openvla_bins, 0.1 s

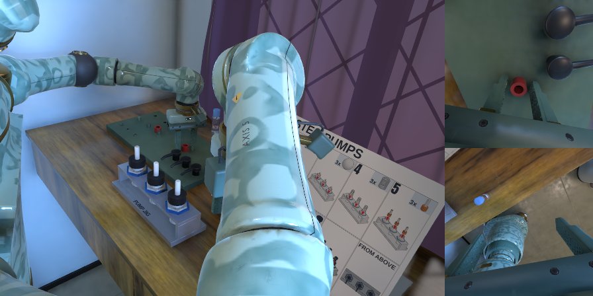R 19 110 478, -8 86 50, 39 49 -78, 110. L -115 -5 1157, -8 87 49, -94 10 -33, 35. Base. Camera 614, 8 -86 -50

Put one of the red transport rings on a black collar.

128 128 128 128 128 128 255 128 128 128 128 128 128 0 128 128 128
